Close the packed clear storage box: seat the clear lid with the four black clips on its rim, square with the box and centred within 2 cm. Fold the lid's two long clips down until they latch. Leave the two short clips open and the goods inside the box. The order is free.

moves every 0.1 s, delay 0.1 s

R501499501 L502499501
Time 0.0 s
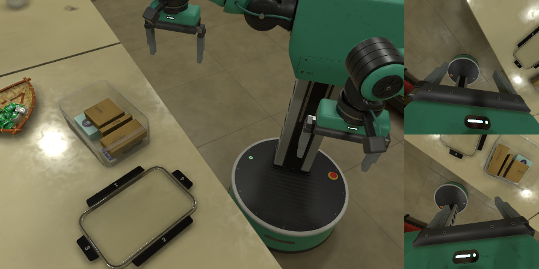C548 R485624423500600500404500527110e455592509 L563630349500600500404500527110e656587358

R502504496500502500500
R503511488500505500492 L501499501
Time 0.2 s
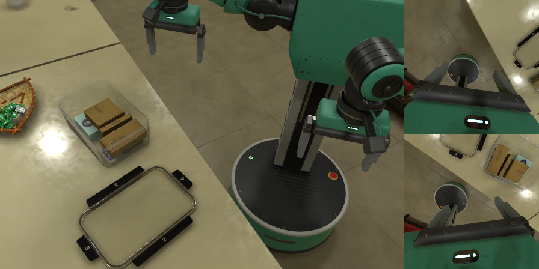C548 R485625422500600500404500528110e456591508 L564630349500600500404500527110e657587358

R504520477500510500500
R505530466500514500495
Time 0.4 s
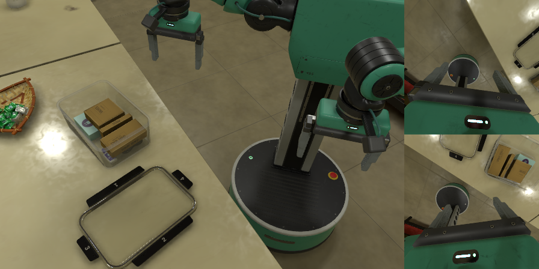C548 R485629417500600500406500535102e457586505 L563630349500600500404500527110e656587358

R506539460500516501500
R505543459499517501497
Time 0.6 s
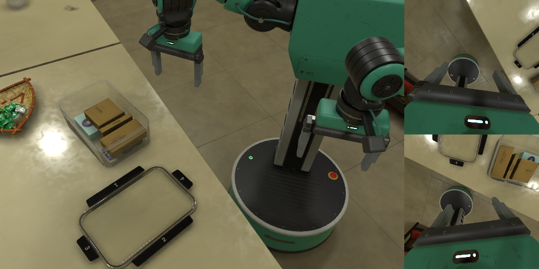C548 R486638408500600501411499546097e458578497 L563630349500600500404500527110e656587358

R505546462499516500500
R504549466499515499500
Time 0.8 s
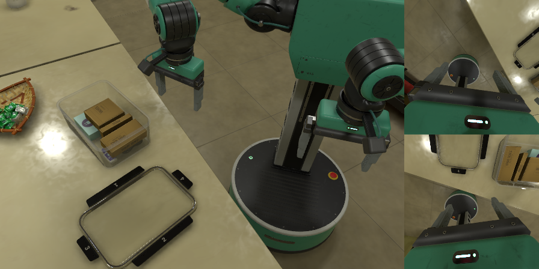C548 R487648400500600501417499556094e460574486 L563630349500600500404500527110e656587358

R504552470499513500500
R504553474498511500500
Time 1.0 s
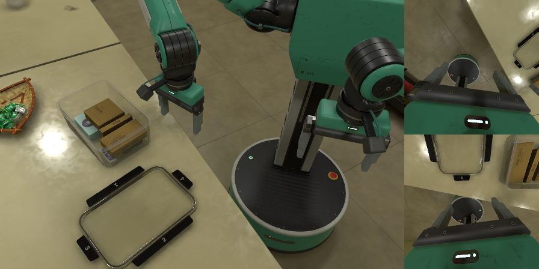C548 R488660393500600501424499565094e461572475 L563630349500600500404500527110e656587358

R504553479498509500500
R502552483499507500500
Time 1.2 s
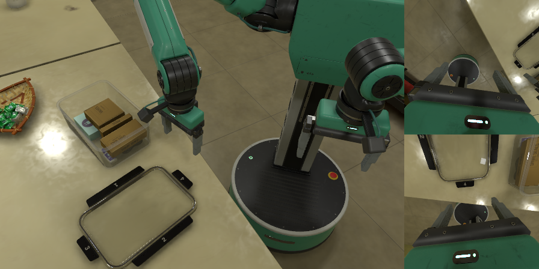C548 R489672388500600501428499570094e462574466 L563630349500600500404500527110e656587358

R502543488499505500500
R502530493499503500500
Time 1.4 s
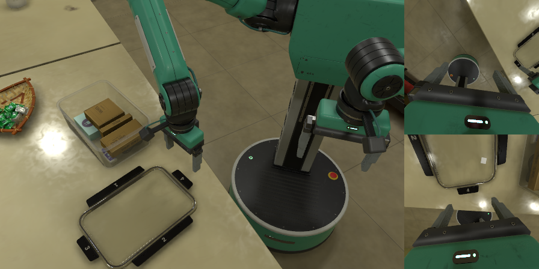C548 R489683385500600501431499573094e462577458 L563630349500600500404500527110e656587358

R502516497
R501505499
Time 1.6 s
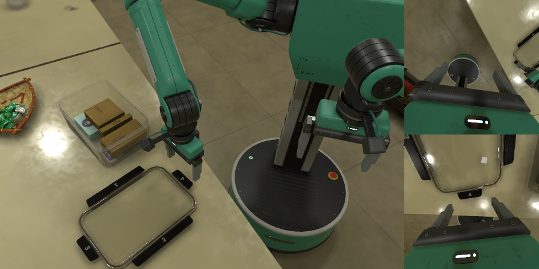C548 R489687384500600501432500573094e462578455 L563630349500600500404500527110e656587358

hold
hold
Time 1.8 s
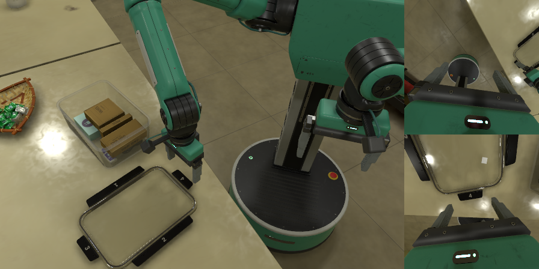C548 R489687384500600500432500573094e462578455 L563630349500600500404500527110e656587358

R501499501
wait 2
R502498502
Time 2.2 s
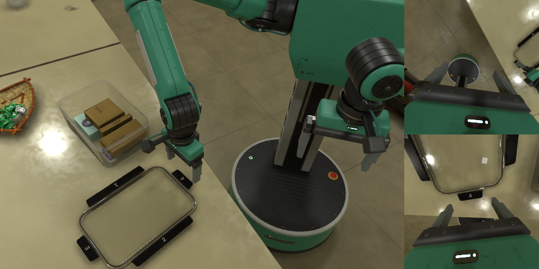C548 R489688384500600500432500573094e462578455 L563630349500600500404500527110e656587358

hold
hold
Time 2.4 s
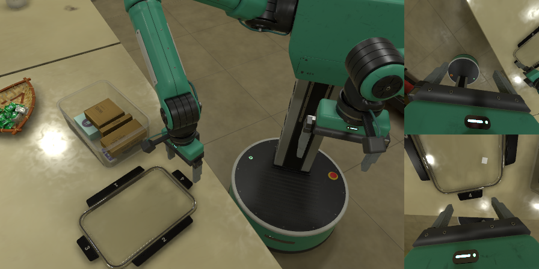C548 R489687384500600500432500573094e462578456 L563630349500600500404500527110e656587358

R501500500500501500497
R501506500
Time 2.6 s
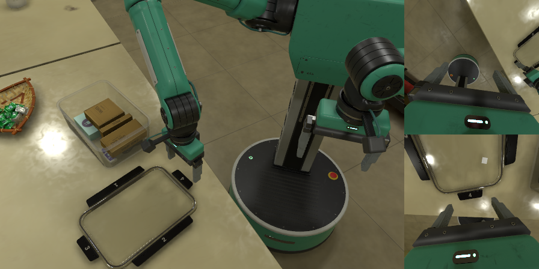C548 R489688384500600500432500574091e462578455 L563630349500600500404500527110e656587358

R501513500
R501519499
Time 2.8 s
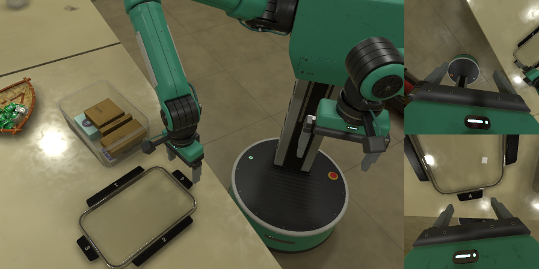C548 R489691384500600500432500574091e462579454 L563630349500600500404500527110e656587358

R501522499500500501497
R501519499
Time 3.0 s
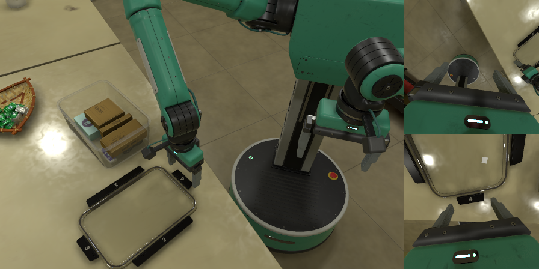C548 R489696383500600501432500574088e463581450 L563630349500600500404500527110e656587358

R500513499499500500495
R499506498
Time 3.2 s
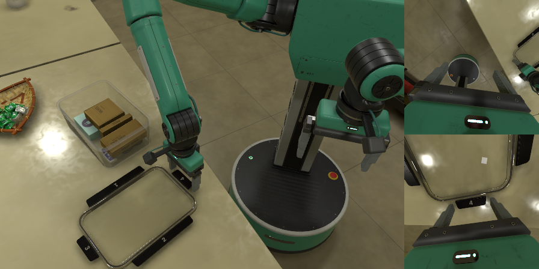C548 R489699383500600500432500574083e463583449 L563630349500600500404500527110e656587358

R497502498500500500496
R497500497
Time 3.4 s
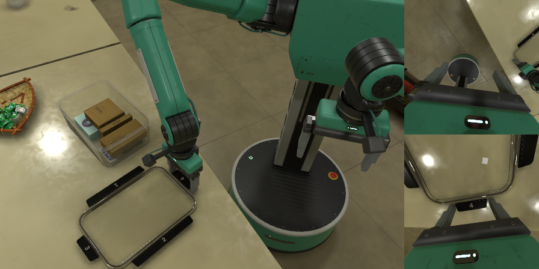C548 R488700382500600500433500574079e463583448 L563630349500600500404500527110e656587358

R497499497
R498499498
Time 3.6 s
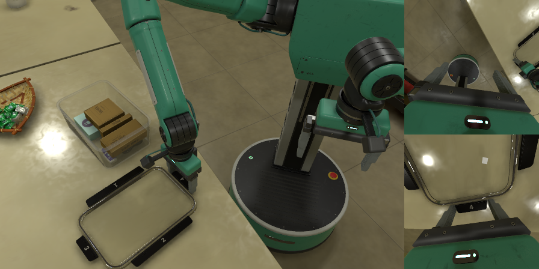C548 R487700381500600500432500574079e463584448 L563630349500600500404500527110e656587358

hold
hold
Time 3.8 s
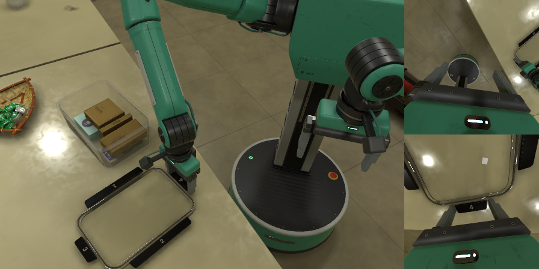C548 R487700381500600500432500574079e463584448 L563630349500600500404500527110e656587358

R501498501500500500460
R501498501500500500460
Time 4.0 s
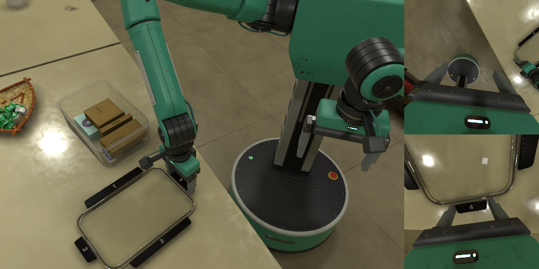C548 R487700381500600500432500574076e463584448 L563630349500600500404500527110e656587358

R501499501500500500460
R502499501500500500490
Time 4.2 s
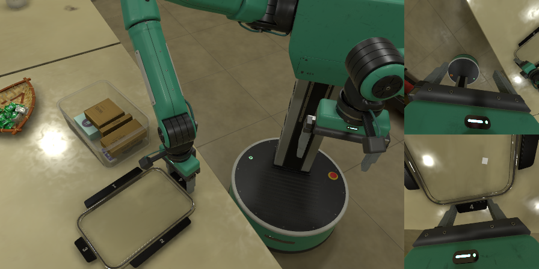C548 R487700381500600500432500574072e463584448 L563630349500600500404500527110e656587358

R502499500500500500490
R501499500500500500490
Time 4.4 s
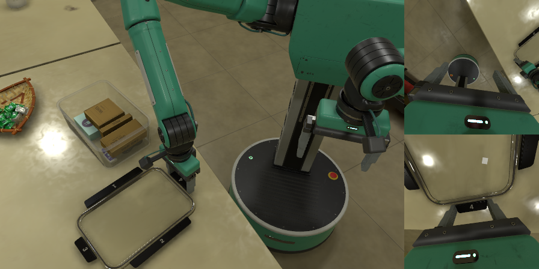C548 R487700381500600500433500574072e463584448 L563630349500600500404500527110e656587358

R501499501
hold
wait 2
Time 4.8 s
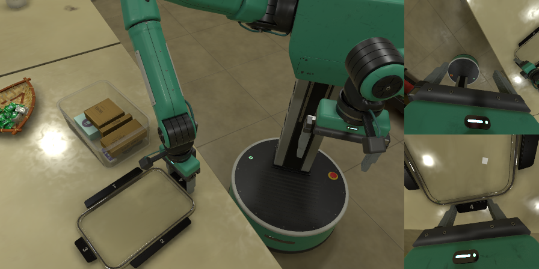C548 R487700381500600500432500574072e463584448 L563630349500600500404500527110e656587358

hold
R501491501501500498500
R501482501504500496500
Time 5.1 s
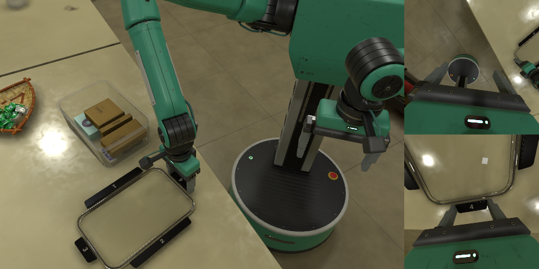C548 R487699381502600501432500574072e462584449 L563630349500600500404500527110e656587358

R501471501507500493500
R502462501509500490500
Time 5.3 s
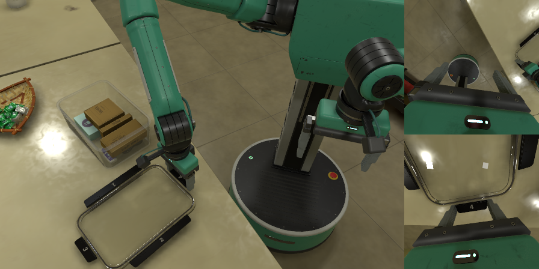C548 R487695381505600505432500574072e462584450 L563630349500600500404500527110e656587358

R503455501511500487500
R502452501513500486500
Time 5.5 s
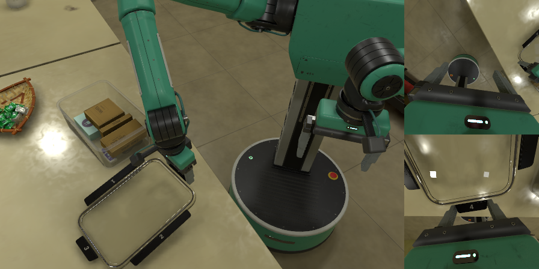C548 R487683381516598515433500574072e461583453 L563630349500600500404500527110e656587358

R502451501513500486500
R502451501513500485500
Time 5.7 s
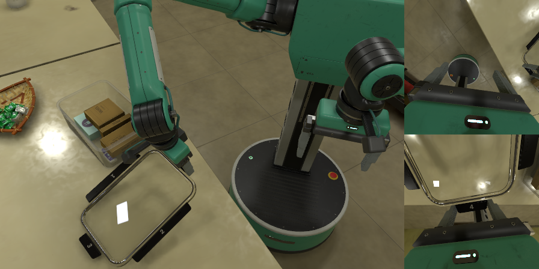C548 R487673381527593524433500574072e461582453 L563630349500600500404500527110e656587358

R502453501514500485500
R502456501514499486500
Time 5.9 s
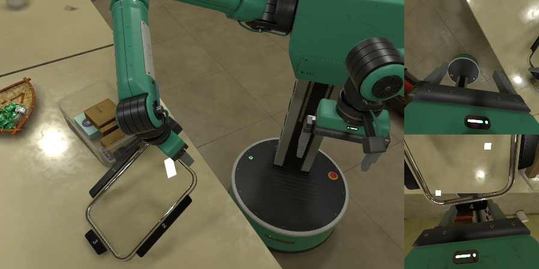C548 R487663382537587533433500574072e462582451 L563630349500600500404500527110e656587358

R502460500512499487500
R501465500510500489500
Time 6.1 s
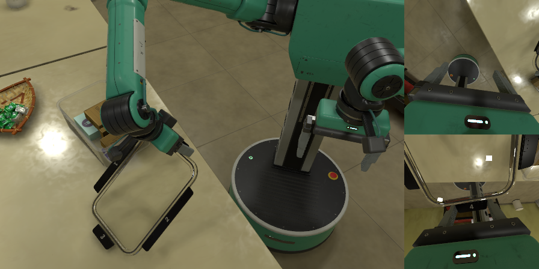C548 R488654382545579541432500574072e463582449 L563630349500600500404500527110e656587358

R500470500506500494500
R500473500503500498500
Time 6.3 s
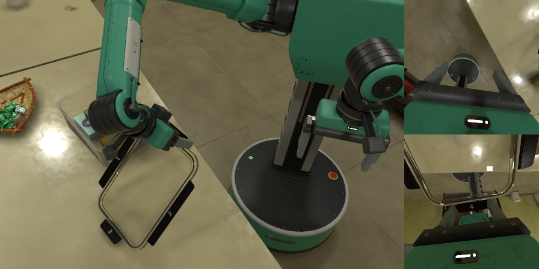C548 R487647381550574545432500574072e464581447 L563630349500600500404500527110e656587358

R499470501501501499500
R498466501500502500500
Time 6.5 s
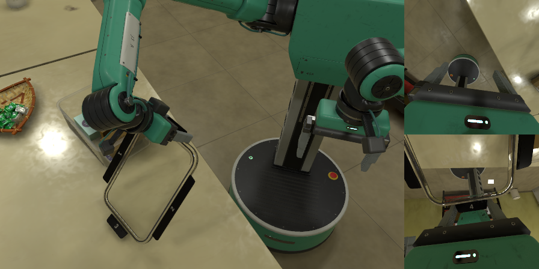C548 R487641381551573546433500574072e465579448 L563630349500600500404500527110e656587358

R497462501499503501500
R495459503500504501500
